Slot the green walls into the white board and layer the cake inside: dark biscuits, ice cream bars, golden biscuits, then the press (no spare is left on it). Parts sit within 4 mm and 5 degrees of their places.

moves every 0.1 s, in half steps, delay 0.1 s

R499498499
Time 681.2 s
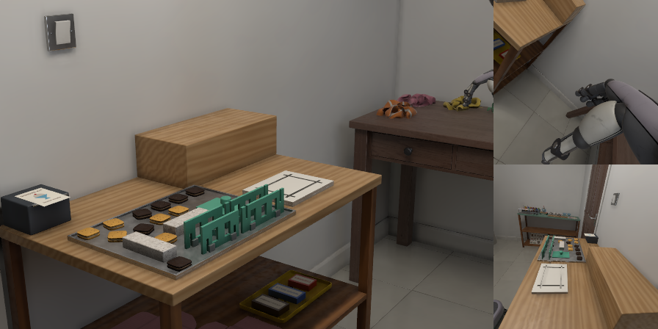C517 R667601721500600500428500569081t513490603i518589604m503590605r489590602e650517656

B502502504
B508506515
B516511529
B524517543
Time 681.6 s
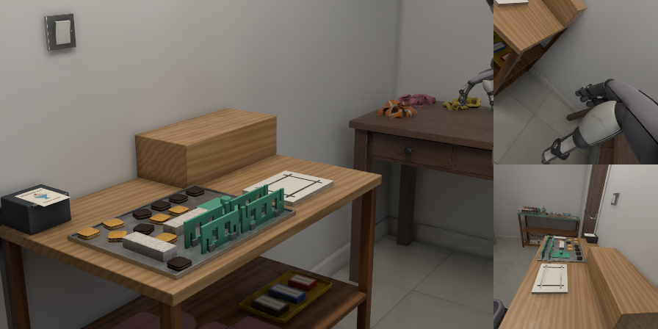C517 R661600721499600500426500567081t513490603i518589604m503590605r489590602e647517656

B531523555
B535527564
B538529570
B539530574
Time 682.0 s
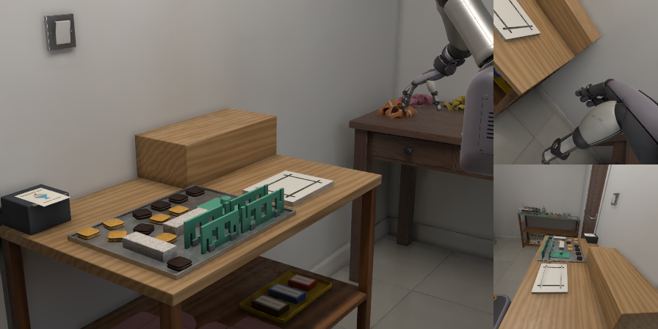C517 R617601722500600500415500553081t513490603i518589604m503590605r489590602e618517655

B539531574
B537529570
B534526563
B529522554
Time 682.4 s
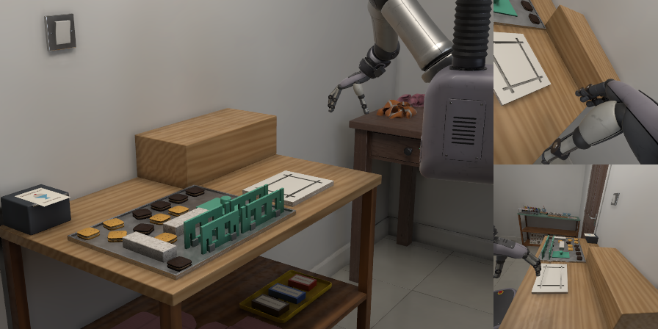C517 R564601712500600500406500534081t513490603i518589604m503590605r489590602e579517647

B523517543
B516511529
B508505514
hold
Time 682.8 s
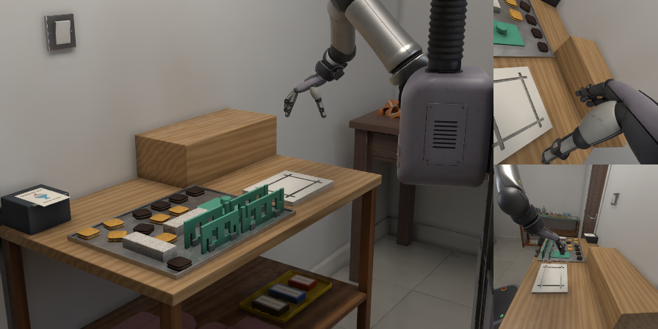C517 R537601702500600500403500523081t513490603i518589604m503590605r489590602e557517638

hold
hold
hold
hold
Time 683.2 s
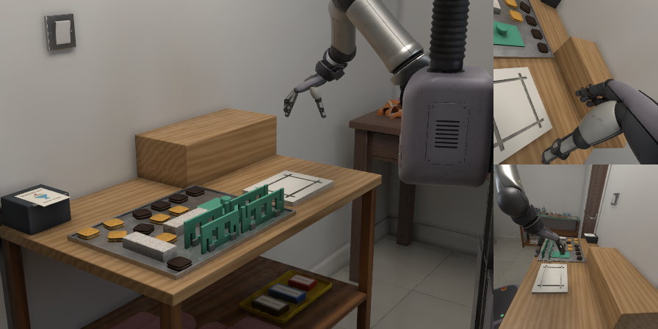C517 R538601702500600500403500523081t513490603i518589604m503590605r489590602e556517638

hold
hold
hold
Re521488508
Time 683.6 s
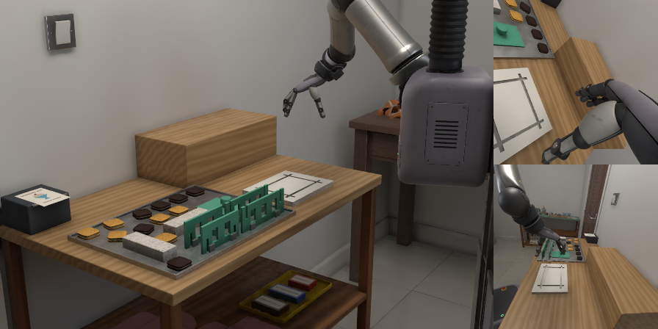C517 R537601702500600500403500523081t513490603i518589604m503590605r489590602e556517638

Re552474517
Re579466524
Re594466529
Re600472532
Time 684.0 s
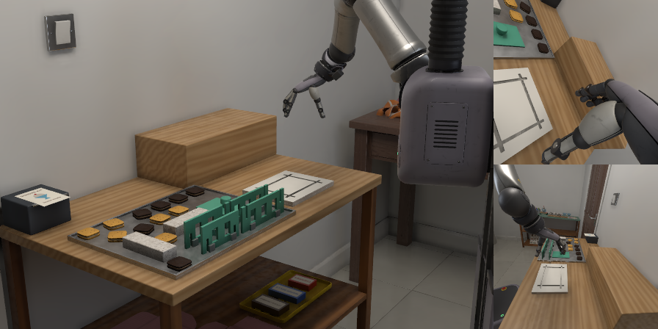C517 R537601702500600500403500523081t513490603i518589604m503590605r489590602e562514640

Re600480532
Re597490532
R487500490500502500500t500507501i500493501m500492500r500493500e577496523
R468508472500504500500t500512501i500488501m500488500r500488500e542498509
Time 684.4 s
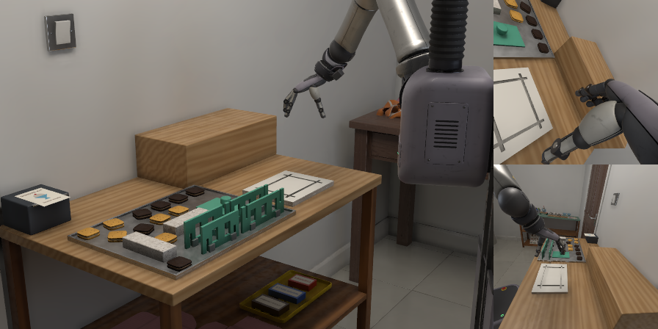C517 R538601702500600500403500523081t513490603i518589604m503589605r489590602e577510645

R442516451501510501500t500512501i500487501m500488500r500488500e507496496
R418526426501514501500t500512500i500489500m500488500r500489500e486494488
R404534406500518500500t500512500i500489500m500488500r500488500e480496488
R403540390500520500500t500512500i500489500m500488500r500488500e490502501
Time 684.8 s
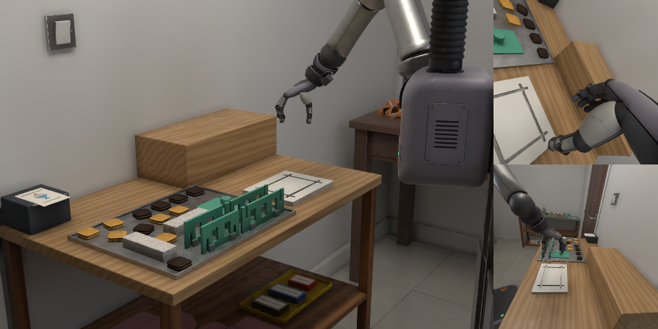C517 R529604695500600500404500528057t513504605i518573606m503574605r490575602e581509645

R411542381500522500500t500512500i500489500m500488500r500488500
R421544371500522500500t500511500i500489500m500488500r500488500e545540567
R432542366499522499500t500509500i500494500m500495500r500495500e548564590
R441538363500522500500t500503500i500495500m500495500r500495500e522574587
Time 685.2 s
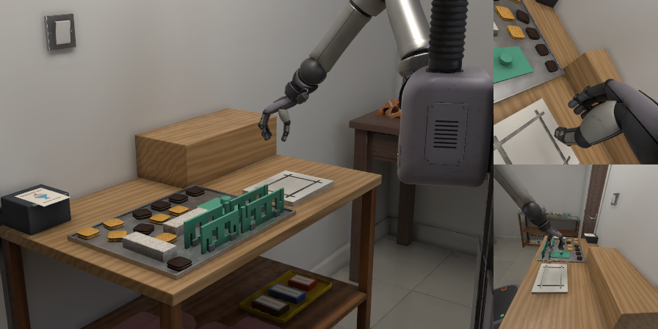C517 R515611676500600499408501539029t513518605i518560606m503560605r490560602e582511648

R451534359501522501500t500499500m500499500e484570565
R461534355501522501500t501507498i500493498m500496499e448556538
R472536352501522501500t500502500i500499500m500499500e423548518
R485536351501522501500i500501500
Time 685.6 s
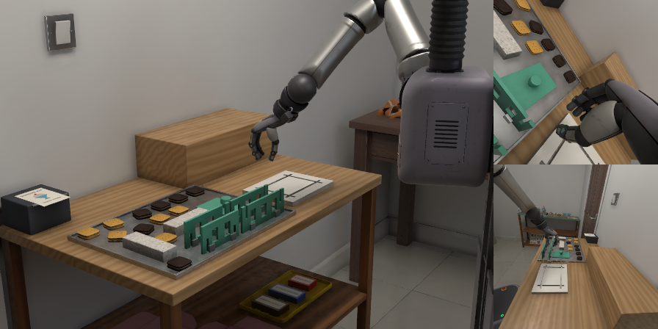C517 R507617654501600500413501550020t513522604i518554605m503556605r490557602e582521659

R495536358500520503500e395520471
R501530377500516503500
R505522407500512503500
R506514442
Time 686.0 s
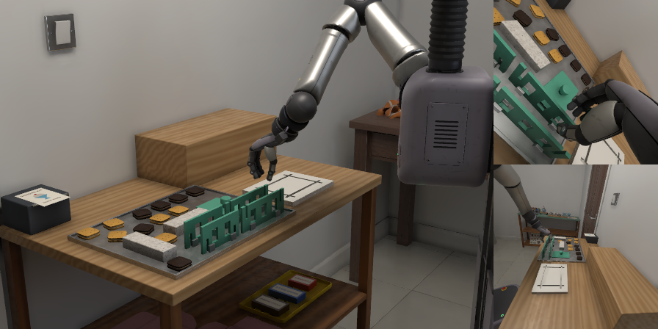C517 R506623633500600500419500558022t513522605i518557605m503557605r490557602e566525656

hold
hold
hold
hold
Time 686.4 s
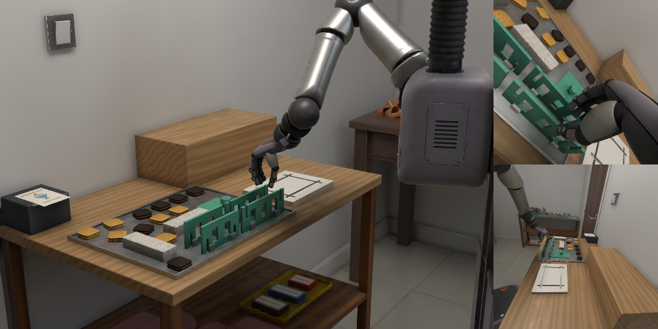C517 R507624628500600500420500560022t513522605i518557605m503557605r490557602e561526653

hold
hold
R500498497
R500496497
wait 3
R499518499
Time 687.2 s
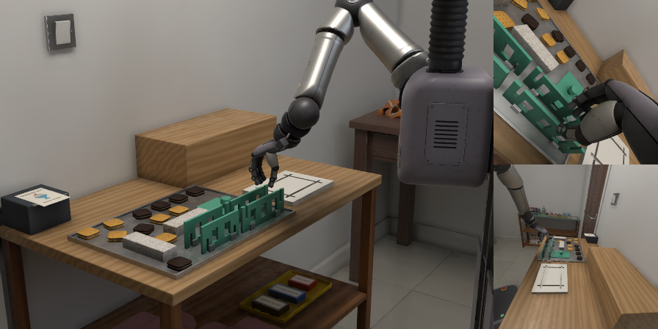C517 R507624628500600500420500560022t513522605i518557605m503557605r490557602e561526653

R496534498
R494546500500502497500
R494548500
R496544498
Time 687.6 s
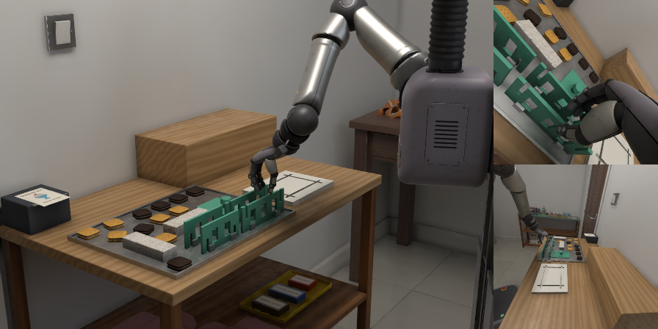C517 R506629628500600500420500561022t513522605i518557605m503557605r490557602e558528653

R499536499
R500524497
hold
hold
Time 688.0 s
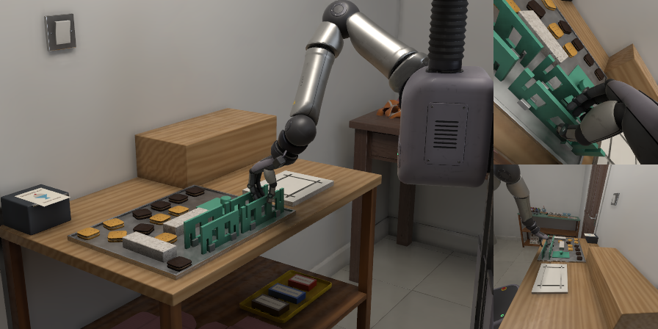C517 R506635628501600500421501561022t513522605i518557605m503557605r490557602e554533653

hold
hold
Rt500514499i501495500m500494500
Rt501516498i500491498m500490497
Rt501516497i500491498m500490496
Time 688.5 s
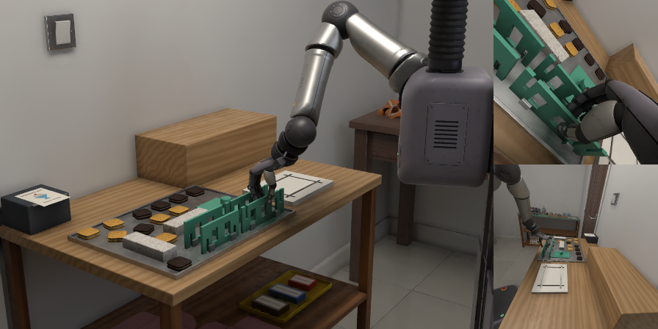C517 R506635628501600500421501561014t513527605i518555605m503554606r490557602e553533653

Ri499490497m500490495
Rt501509497i500491497m501490495
Rt502514495i500491497m501490494
Rt503520492i500490496
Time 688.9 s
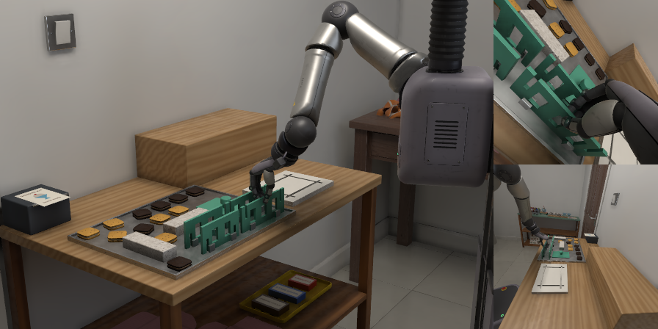C517 R506635628501600500421501561002t513533604i518547604m504547603r490557602e553533653

Rt503522491i499490496
Rt502522490i498490495
Rm500491495
hold
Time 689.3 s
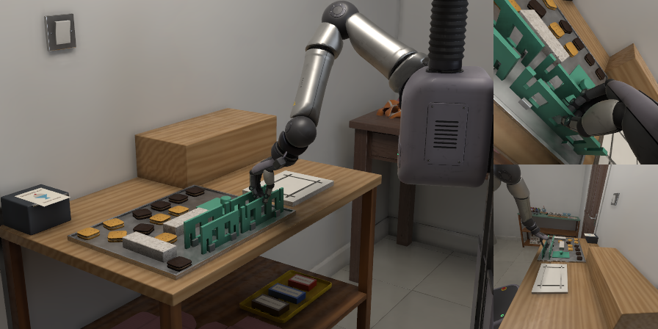C517 R506635628501600500421501561001t513534604i517547604m504547602r490557602e553533653

hold
Re507512516
Re515530533
Re524548549
Re530564557
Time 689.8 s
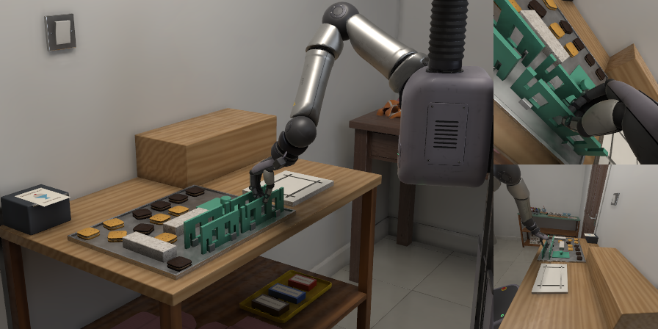C517 R506635628501600500421501561001t513534604i517547604m503547602r490557602e554535655

Re533572557
R500494500e534566550
R501476501e535538536
R501454501
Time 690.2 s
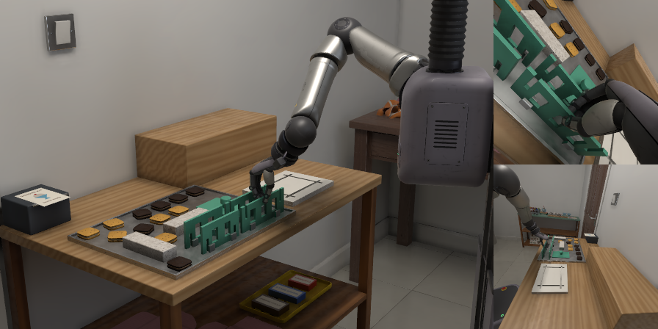C517 R506635628501600500421501561000t513534604i517547604m503547602r490557602e559545663

R503428503501500501500
R504412510503500503500
R509404536506498506500
R517412561508498509500
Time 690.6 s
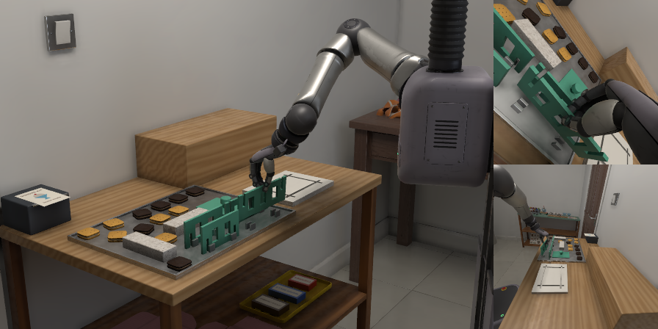C517 R506626629500600500421500561000t513534604i517548604m503547602r490557602e565544667

R525434592511496512500e633538550
R533462612514496514500
R534492625515496516500
R535514630515496516500
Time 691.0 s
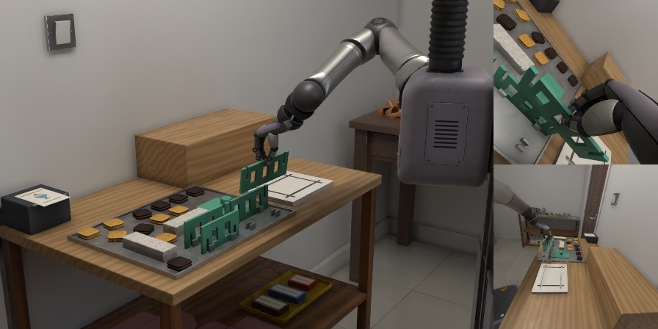C517 R510614644493600506420491559000t513534604i517548604m503546602r490557602e590552676

R535530630517494517500e663714491
R537540631517494517500e649708459
R540544631517496517500
R541546632517498517500
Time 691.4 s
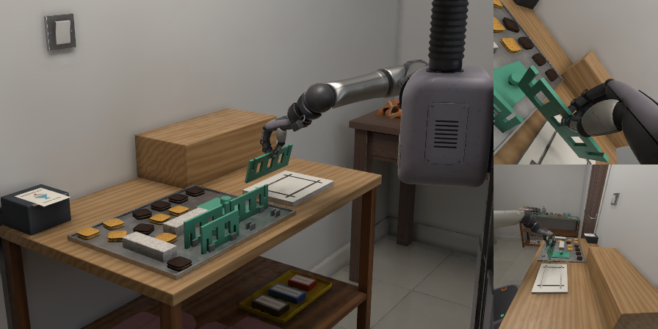C517 R514618665483598513419479555000t513534604i517548604m503546602r490557602e613582673

R541546630517498515500e586590434
R537546620517498515500
R530544601512498513500
R524540577510498510500
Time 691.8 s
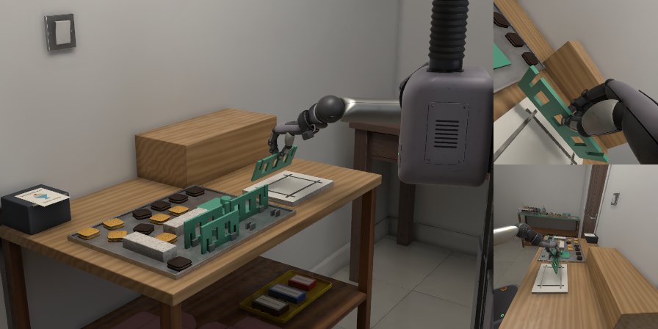C517 R519624683476595519421469552000t513534604i517548604m503546602r490557602e624592666

R515528547
hold
hold
hold
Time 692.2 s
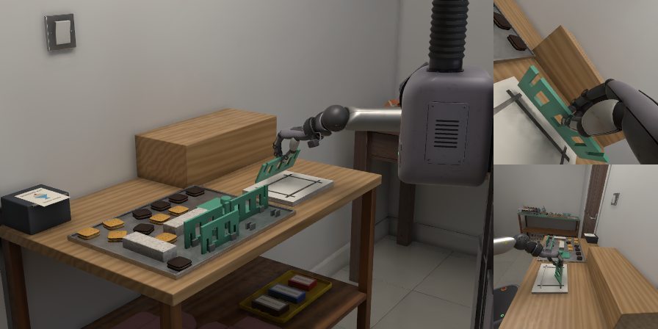C517 R521629693471593523422463550000t513534604i517548604m503546602r490557602e627595662

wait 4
R497498497
hold
hold
hold
R499508499497494503500
R501518499494490506500
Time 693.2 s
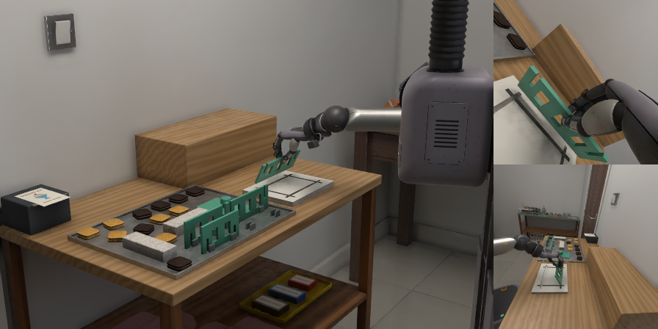C517 R521630693471593523422463550000t513534604i517548604m503546602r490557602e627595663

R503522500
R503522500
R501516499499498501500
R500514497
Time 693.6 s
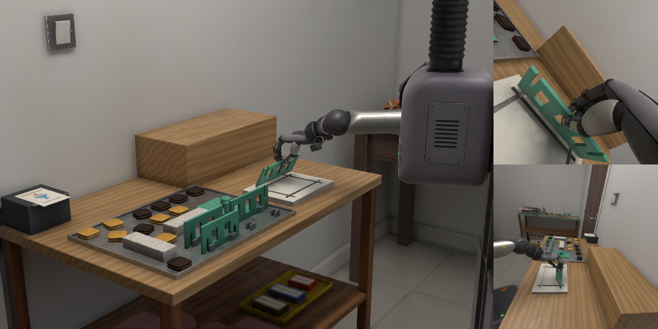C517 R522633693468593519420463548000t513534604i517548604m503546602r490557602e628595662

R503510494
R506508492499500499500
R502502496492500491500
R493498504486500483500
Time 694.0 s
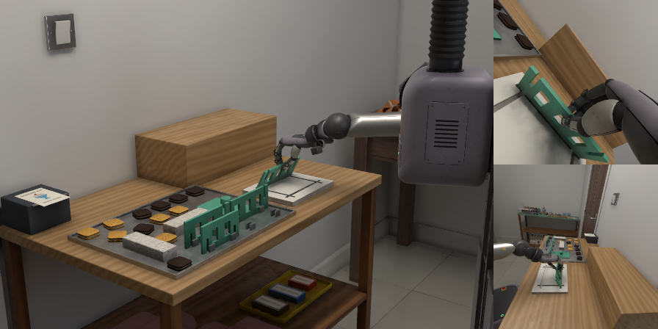C517 R522635693468593519420463548000t513534604i517548604m503546602r490557602e629595662

R486496511481500474500
R481496512478500471500
R477496514474500467500
R476496515472500465500
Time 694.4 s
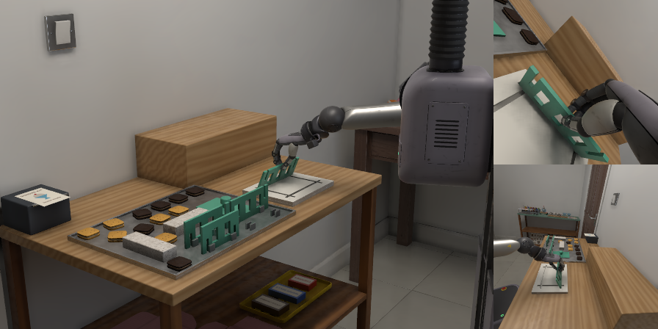C517 R521635694478597511417476550000t513534604i517548604m503546602r490557602e624588667

R474496516473500463500
R474496516474500464500
R480496511479500473500
R489498505
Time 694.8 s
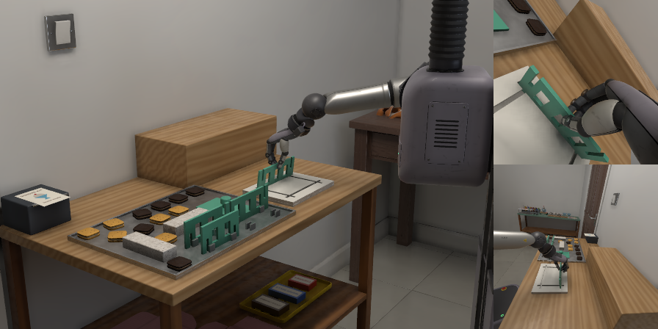C517 R518635696500600495415503552000t513534604i517548604m503546602r490557602e609573676

hold
hold
R499498499
hold
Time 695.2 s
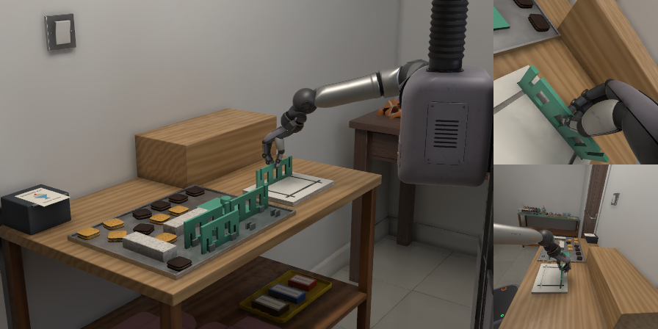C517 R517635697505599491415509552000t513534604i517548604m503546602r490557602e607571676

hold
hold
Rt502516493i500494498m500494496
Rt501506498i500498499m500498499
Rt500499500i500501500m500501500r500501500
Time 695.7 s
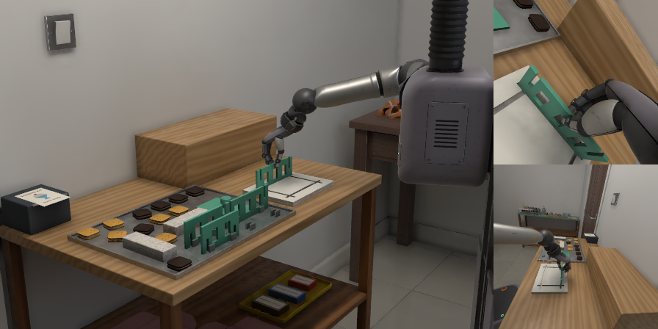C517 R517635697505599491415509552001t514534604i517548604m503547602r490557602e606571676

Rt500498500i500502500m500502500r500503500
Rt500497500i500503500m500503500r500504500
R500496497t500496500i500504500m500504500r500505500
R499478496t499490500i500507501m500507502
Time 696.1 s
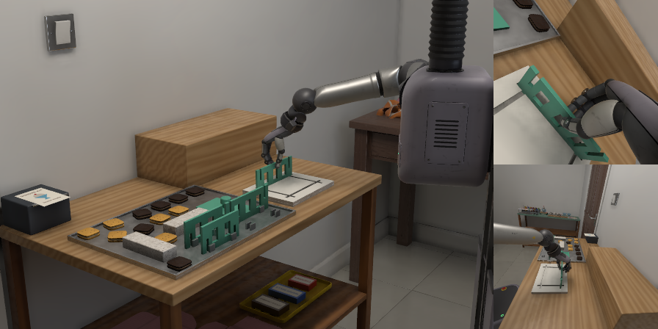C517 R517635697505599491415509552006t514531604i517551604m503549602r490560602e606571676

R496458487i500505501m500505502r500499500
R487448457501502501500i500502501m500504502r500496500
R475452422504504502500i500500501r500495500
R464466390506506503500
